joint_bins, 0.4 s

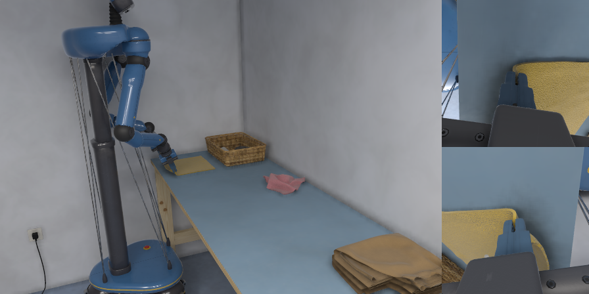R joints -41 -34 108 -5 -50 139, 252 -84 42, 35 22 -91, -93 13 -33, 3. L joints -12 -36 110 -4 -55 101, 265 191 40, 34 -1 -94, 94 -4 34, 3. Torso joints 843. Base. Camera -343 -2194 788, 38 88 -28, 91 -41 -5

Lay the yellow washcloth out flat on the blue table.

118 127 121 122 135 141 0 126 126 122 127 135 131 1 128 128 128 128
